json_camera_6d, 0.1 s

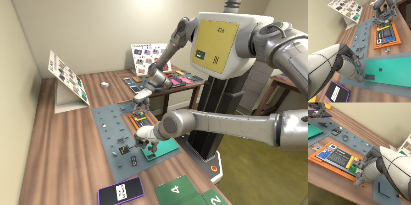R -74 64 828, -2 90 43, -87 19 -45, 5, tips 17 35 122, 18 65 124, 7 48 74, -11 44 66. L -31 190 583, -8 84 54, 86 33 -39, 1, tips 18 -38 122, 19 -64 124, 7 -47 80, -11 -44 71. Base. Camera 528, 7 -84 -54
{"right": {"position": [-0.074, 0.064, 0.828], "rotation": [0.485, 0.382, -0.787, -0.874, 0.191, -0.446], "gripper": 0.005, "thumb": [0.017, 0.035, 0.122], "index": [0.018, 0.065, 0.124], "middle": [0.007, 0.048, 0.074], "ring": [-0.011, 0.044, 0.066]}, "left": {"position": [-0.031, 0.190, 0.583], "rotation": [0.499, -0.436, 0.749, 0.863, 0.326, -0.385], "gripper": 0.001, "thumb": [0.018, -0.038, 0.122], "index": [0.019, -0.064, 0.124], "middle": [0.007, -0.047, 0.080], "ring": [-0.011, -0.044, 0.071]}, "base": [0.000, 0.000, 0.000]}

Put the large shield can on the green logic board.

{"right": {"position": [-0.073, 0.066, 0.830], "rotation": [0.489, 0.380, -0.786, -0.872, 0.193, -0.449], "gripper": 0.000, "thumb": [0.017, 0.039, 0.122], "index": [0.018, 0.061, 0.122], "middle": [0.007, 0.048, 0.074], "ring": [-0.011, 0.045, 0.066]}, "left": {"position": [-0.031, 0.190, 0.582], "rotation": [0.499, -0.436, 0.749, 0.863, 0.326, -0.385], "gripper": 0.001, "thumb": [0.017, -0.038, 0.123], "index": [0.018, -0.063, 0.124], "middle": [0.007, -0.047, 0.080], "ring": [-0.011, -0.044, 0.071]}, "base": [0.000, 0.000, 0.000]}
